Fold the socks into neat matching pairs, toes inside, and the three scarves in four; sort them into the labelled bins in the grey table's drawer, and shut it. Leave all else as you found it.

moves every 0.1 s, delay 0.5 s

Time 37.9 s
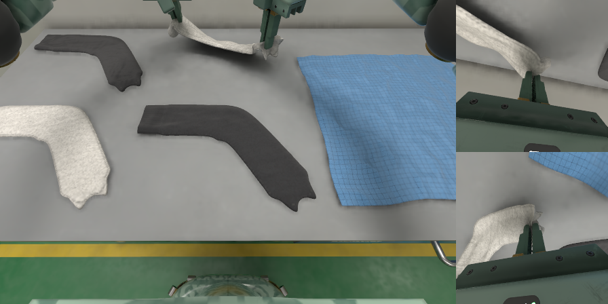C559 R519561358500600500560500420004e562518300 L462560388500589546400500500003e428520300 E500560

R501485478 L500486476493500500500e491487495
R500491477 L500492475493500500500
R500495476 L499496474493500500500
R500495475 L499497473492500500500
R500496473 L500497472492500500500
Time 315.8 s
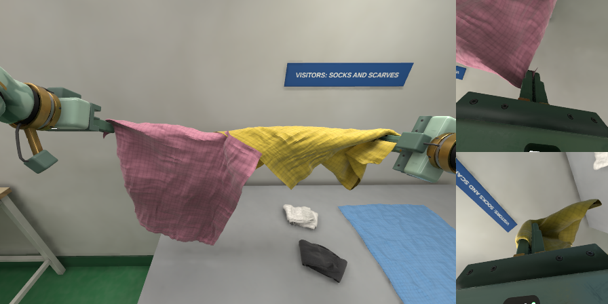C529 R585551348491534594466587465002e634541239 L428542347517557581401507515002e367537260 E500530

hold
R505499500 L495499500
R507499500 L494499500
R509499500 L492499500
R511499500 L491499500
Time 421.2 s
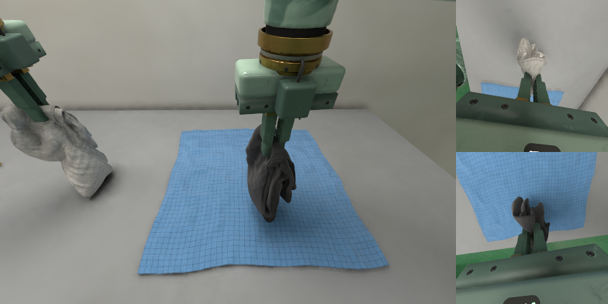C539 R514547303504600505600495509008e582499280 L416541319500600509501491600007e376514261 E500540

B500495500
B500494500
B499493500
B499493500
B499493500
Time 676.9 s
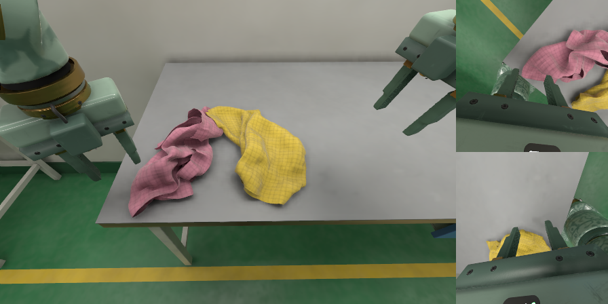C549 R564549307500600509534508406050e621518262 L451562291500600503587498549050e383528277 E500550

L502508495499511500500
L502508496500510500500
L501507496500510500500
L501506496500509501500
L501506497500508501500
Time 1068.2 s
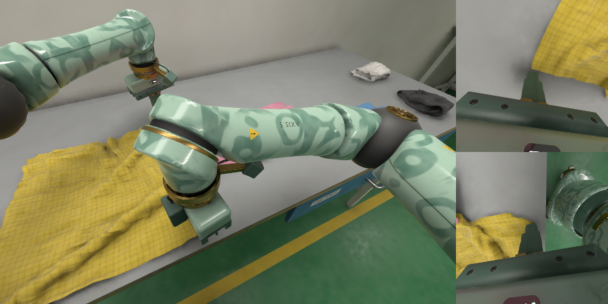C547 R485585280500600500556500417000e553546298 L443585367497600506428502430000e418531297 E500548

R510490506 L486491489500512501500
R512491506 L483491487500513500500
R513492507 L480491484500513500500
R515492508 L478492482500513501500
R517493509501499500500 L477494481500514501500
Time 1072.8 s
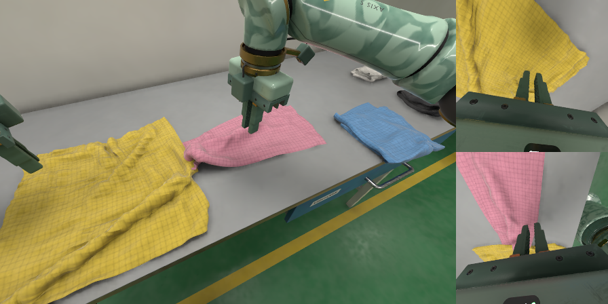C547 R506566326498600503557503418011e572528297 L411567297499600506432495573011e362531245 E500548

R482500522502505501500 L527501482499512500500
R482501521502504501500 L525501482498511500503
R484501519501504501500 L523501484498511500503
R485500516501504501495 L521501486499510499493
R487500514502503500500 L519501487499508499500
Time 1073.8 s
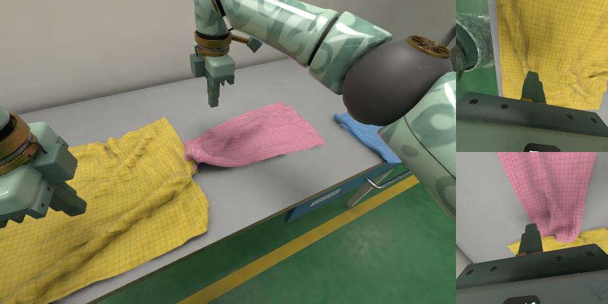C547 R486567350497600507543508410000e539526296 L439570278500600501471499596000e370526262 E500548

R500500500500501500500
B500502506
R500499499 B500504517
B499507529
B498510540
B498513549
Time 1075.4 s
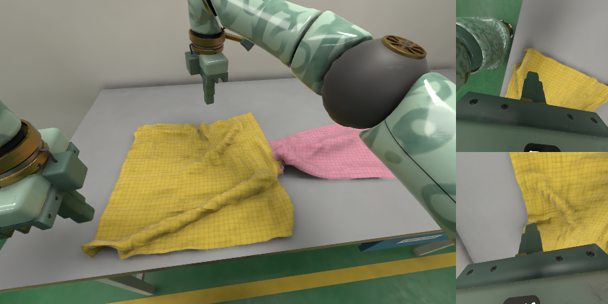C547 R484567352497600508541509409000e531525296 L442570277500600500474500597000e368526260 E500548

B498512548
B498509537
B499506526
B500504515
hold
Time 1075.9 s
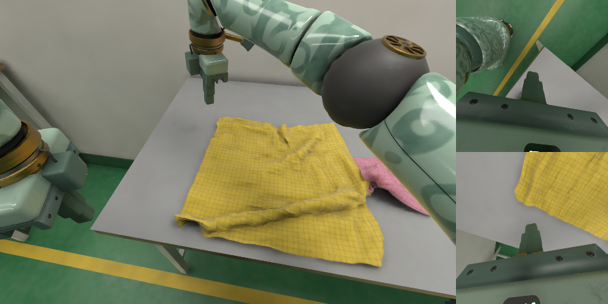C547 R484567352497600508541509409000e532525296 L442570277500600500474500597000e370526261 E500548

hold
hold
hold
hold
R506499502501499499500 L509500500500501500500
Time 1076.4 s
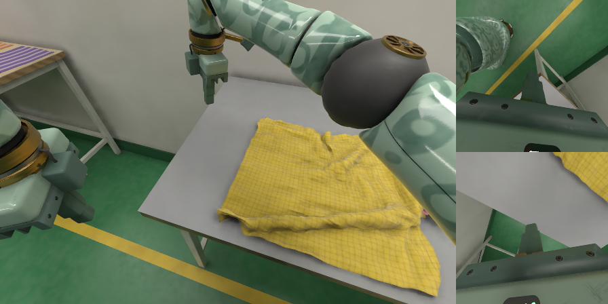C547 R484567352497600508541509409000e535526295 L442570277500600500474500597000e372526264 E500548

R512499504502498499500 L519499501499502500500
R516500506502497498500 L525500502499503500500
R518501507502496498500 L527500502499503500500
R518500507503496498500 L528500502499503500500
R520501507503496497500 L531501502499503500500
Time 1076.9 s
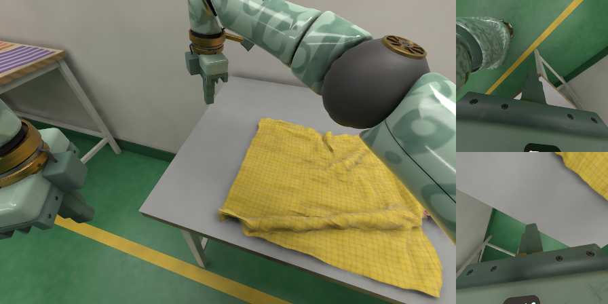C547 R484567352497600508541509409000e536525295 L442570277500600500475500597000e373525266 E500548

R521502507504496497500 L533502502499504500500
R521502507504495497500 L534502502499505499500
R522503507504495497500 L535502501499505499500
R522503507504495497500 L535503500499504500500e537503521
R521504507504495497500 L535503500499504500500
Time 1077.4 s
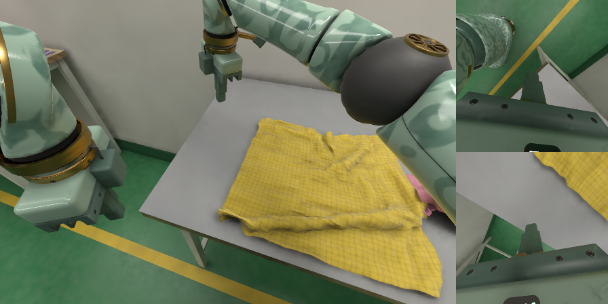C547 R494568356500599513548511413000e544526297 L456570278499600498480502598000e387522280 E500548

R521505506504495496500 L535504500499505499500
R520505505504494496500 L534505499499505499500
R520506505504495497500 L533505498499504500500
R519507504504495497500 L532505498499504500500
R518507503503495497500 L532506498499505499500e532510507
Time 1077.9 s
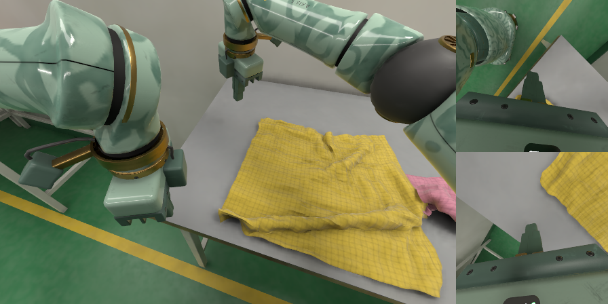C547 R505570360504598520556514419000e555527298 L476572279498600496488504599000e407522292 E500548

R517508503502496497500 L531508497e530513506
R517511502 L530510497500502499500
R516514501501500500500 L529514497
R514517500501500500500 L526518496
R510518499 L518519497
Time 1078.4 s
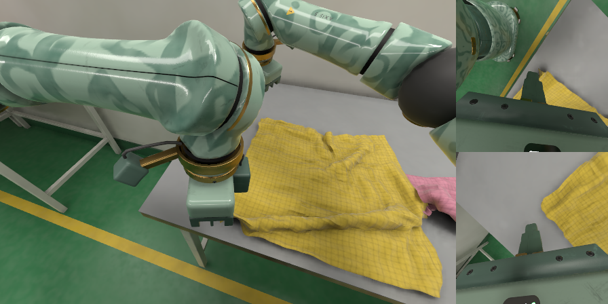C547 R516574363508596528566516426000e566529298 L494575279497600494497506600000e427525297 E500548

R505519499 L510519498
R502518500 L504519499
R500517500 L501517499
R500510499 L499510499
hold
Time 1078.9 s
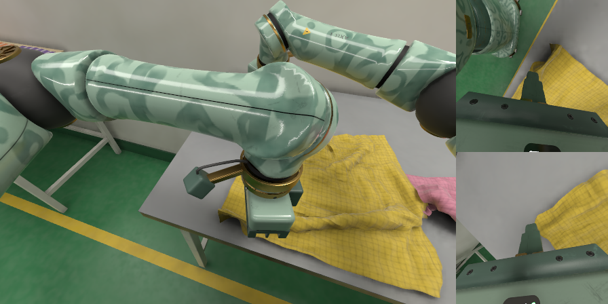C547 R525582364509595530568516428000e573534297 L510583278498600493500507600000e441531299 E500548

hold
hold
hold
hold
R499499500
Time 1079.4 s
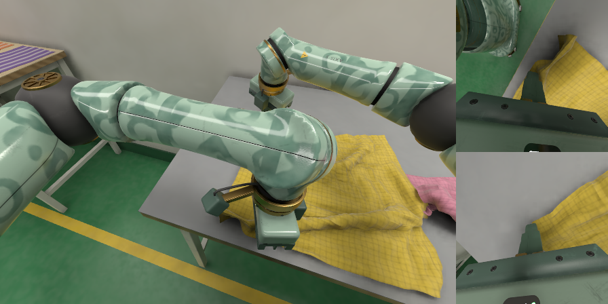C547 R526590364509595529568516428000e573538297 L511591277498600493500507600000e442537299 E500548

hold
hold
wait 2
L500501499
hold
hold
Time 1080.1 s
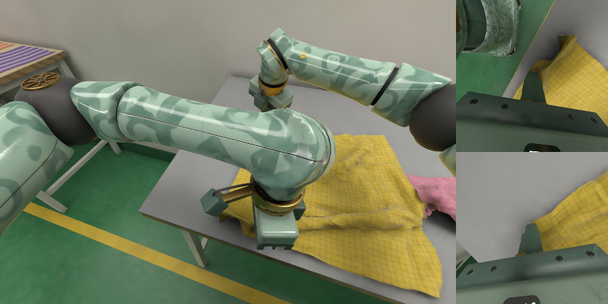C547 R526590364509595529568516428000e573538297 L511591278498600493500507600000e442537299 E500548

L500501500
hold
hold
L500501499
hold
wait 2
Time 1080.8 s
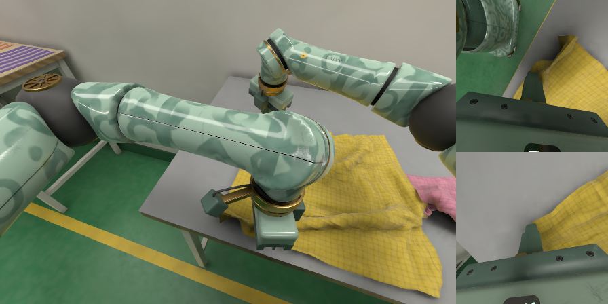C547 R526590364509595530568516428000e573538297 L511592278498600493500507600000e442537299 E500548

L500501499
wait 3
R500500499
R500502499
R500502500 L500502499
R500502500
R500502499
R500502499
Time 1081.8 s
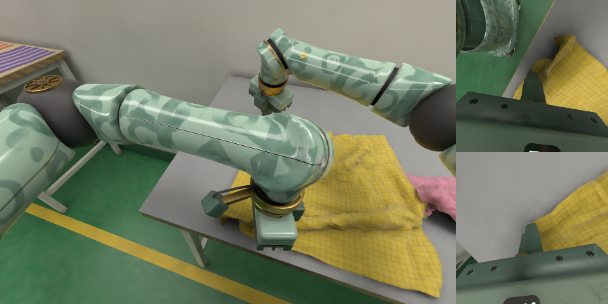C547 R526590364509595529568516428000e573538297 L511592278498600494500506600000e442537299 E500548

R500503500 L500501499
hold
L500502499
R500502499
hold
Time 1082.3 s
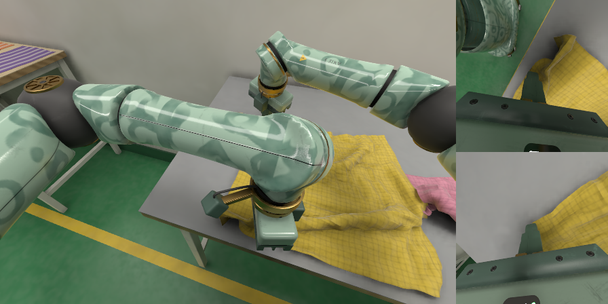C547 R526591364509595530568516428000e573539297 L511592278498600494500506600000e442538299 E500548

R500502501
R500502504
R500502507
R501502508
R501502508
R501502509
R501502509
R500502508
R500502508
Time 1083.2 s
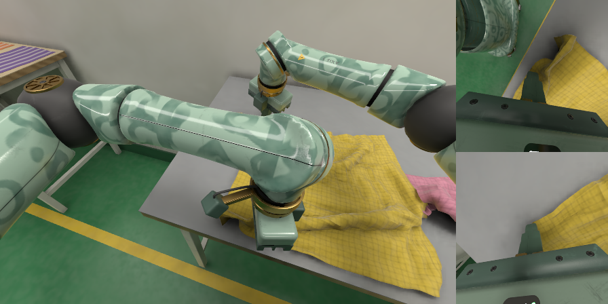C547 R526591366509595529568515428000e571539298 L511592278498600494500506600000e442538299 E500548

R501502508
R501502509
R500502509
R500502508
R501503508
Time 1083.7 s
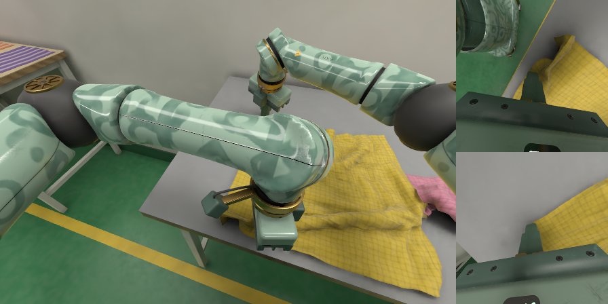C547 R526591370509595529568515428000e567539298 L511592278498600494500506600000e442537299 E500548

R501502509
R501502509
R500503508
R501502508
R501502507
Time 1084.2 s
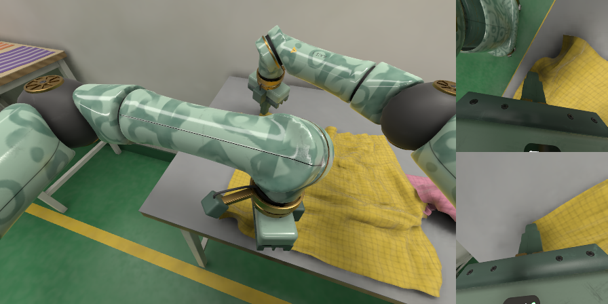C547 R526591374509595529568515428000e562539299 L511592278498600494500506600000e442537299 E500548

hold
hold
hold
hold
hold
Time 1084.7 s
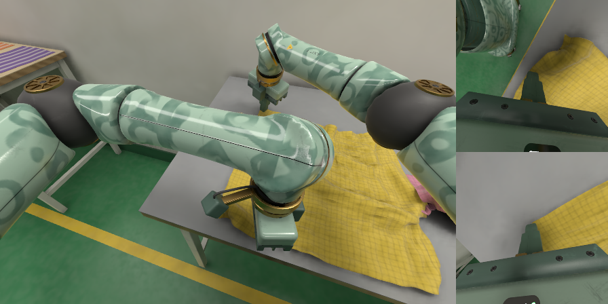C547 R526591378509595529568515428000e556539299 L511592278498600494500506600000e442537299 E500548

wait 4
L499494500
L499489500
L497487501
L495487502
L491489503
L486491506
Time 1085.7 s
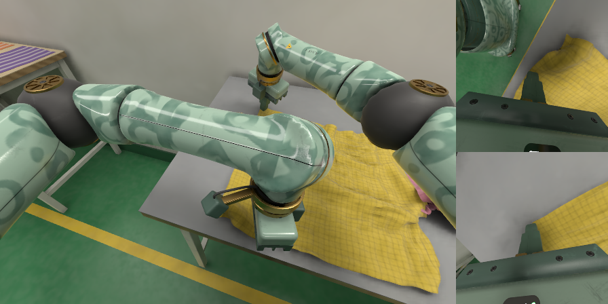C547 R526591379510595529568515428000e556539299 L511591278498600494500506600000e442537299 E500548

L480493509
L476494511
L475496511
L477497510e477502498
L484500508
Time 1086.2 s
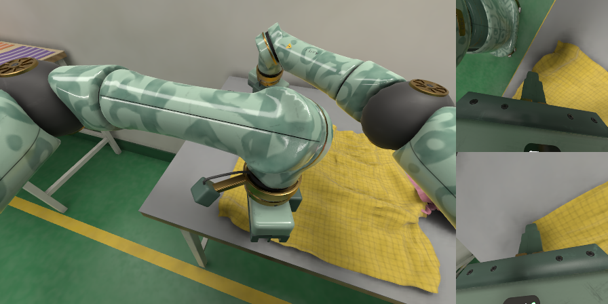C547 R526591379509595529568515428000e556539299 L507585279498600494500506600000e438532299 E500548

L491504506
L496510504
L498515503
L499517502
L499516501
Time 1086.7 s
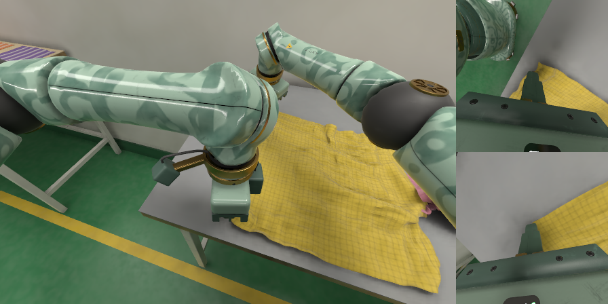C547 R526590379510595529568515428000e557539299 L495583285499600493500507600000e425532298 E500548

L500510501
hold
hold
hold
hold
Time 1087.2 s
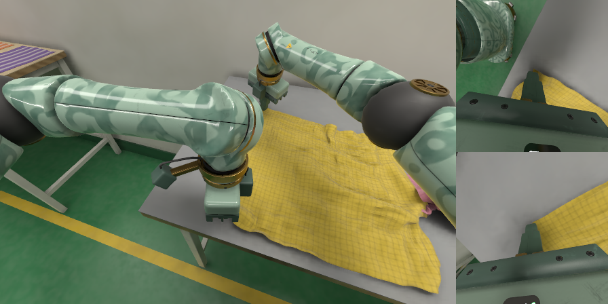C547 R526590379509595529568515428000e556539299 L494590286498600493500507600000e423537298 E500548

L500501500
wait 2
L500501499
hold
L500501500
hold
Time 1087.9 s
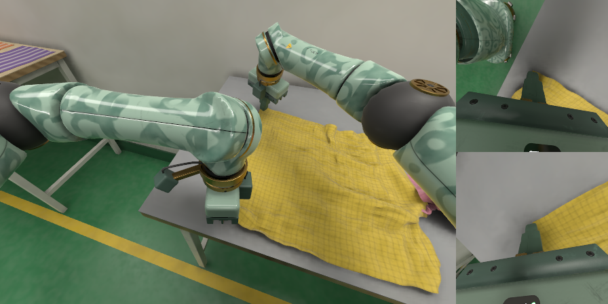C547 R526590379510595529568515428000e556539299 L494592286498600493500507600000e423538298 E500548

hold
L500502500
L499502499
L497501496
L495501494
L494502494
L494502495
L494501494
L493502496
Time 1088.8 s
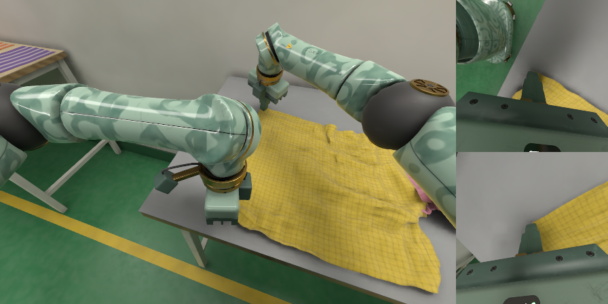C547 R526590379509595529568515428000e556539299 L493592286498600494500506600000e422539298 E500548

L492502499
R500502501 L491502501
L490501502
L490502502
L491502502
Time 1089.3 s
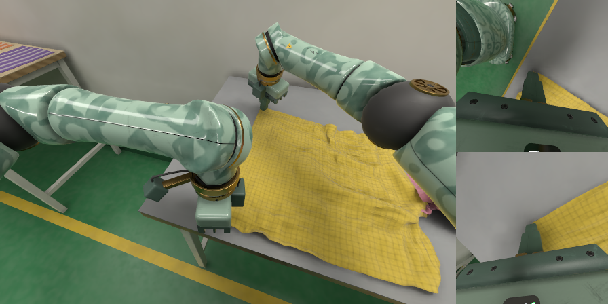C547 R526590379509595529568515428000e556539299 L490592283499600494500506600000e420538297 E500548

L491502502
L490502502
L490502502
L490502502
L490502502
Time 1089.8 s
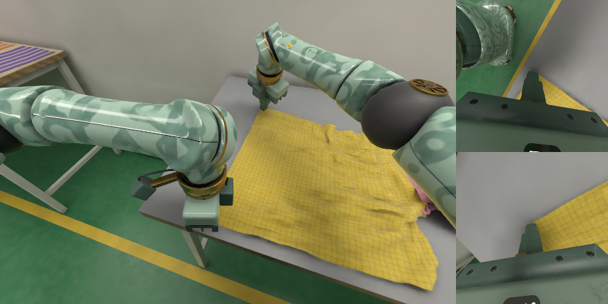C547 R526590379509595529568515428000e556539299 L486592284499600494500506600000e415538296 E500548

L490502502
L492502501
hold
hold
hold
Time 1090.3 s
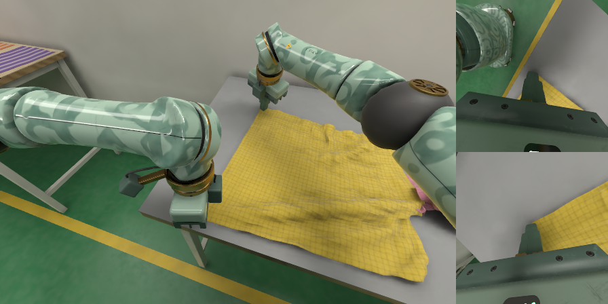C547 R526590379509595529568515428000e556539299 L481592285499600494500506600000e410538295 E500548

R498502501
R495502502501500501500
R492502503501500502500
R492502503501500503500
R492502502501500503500
R491502502501500502500
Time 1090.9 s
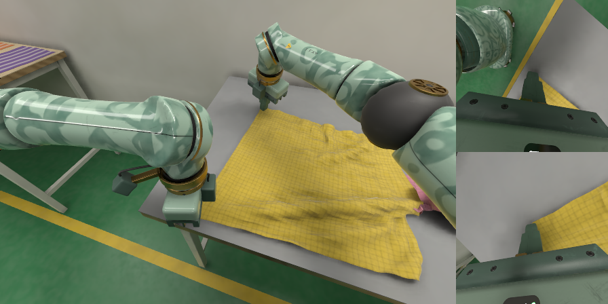C547 R526590379510595529568515428000e556539299 L480592286499600494500506600000e408538294 E500548

R490502503501500502500
R491502503501500503500
R491503502501500503500
R491503502501500502500
R490503502501500502500
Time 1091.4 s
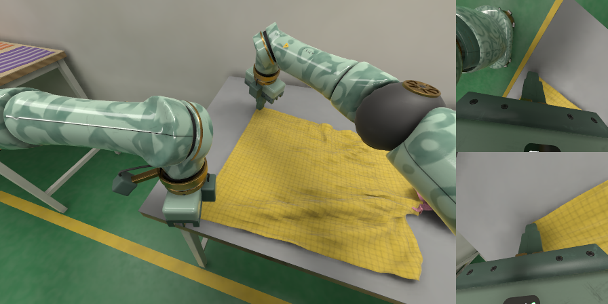C547 R522590380506595530567519428000e553539299 L479592286499600494500506600000e408538294 E500548

R490503502501500503500
R490503502501500503500
R490503502501500502500
R492503501500500502500
hold
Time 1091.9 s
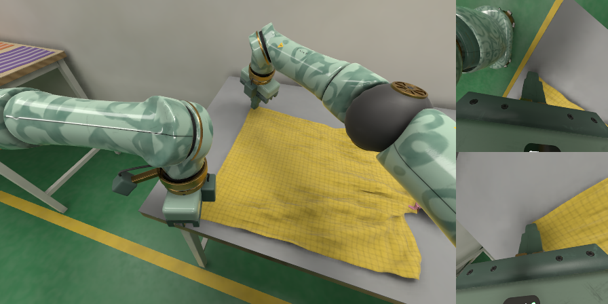C547 R517590381502595532566523429000e549540299 L479592286499600494500506600000e408538294 E500548

hold
hold
R498492499 L499491500
R498481498 L498480500
R501473495 L498473501
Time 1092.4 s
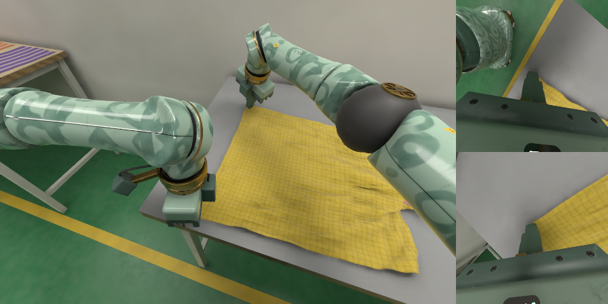C547 R514590382499594533566526429000e546540298 L479592286499600494500506600000e408538294 E500548

R504470492 L496472503
R511469487 L489470509
R517468481500500500500 L481470515500500501500
R522472477 L477474518
R524480475499502501510 L476480520501500500510
R523487476497507502507 L476486522502500500507e482500490
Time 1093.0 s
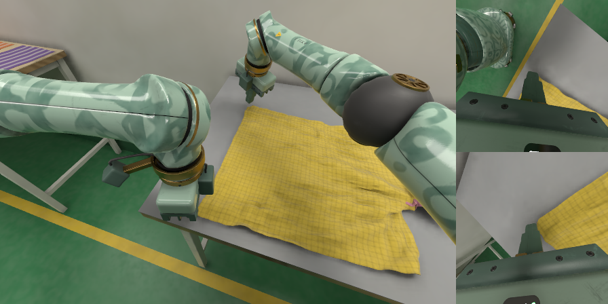C547 R514582380499594533565526429000e551534299 L479583286498600493500507600000e407529293 E500548

R522490477496511502500 L478490523503500500509
R522493476496512502505 L478493523504500500500
R522494476496513503509 L478493524505500501503
R522494476495513503500 L478493524504500501500
R522495477495513503503 L479494525504500500506
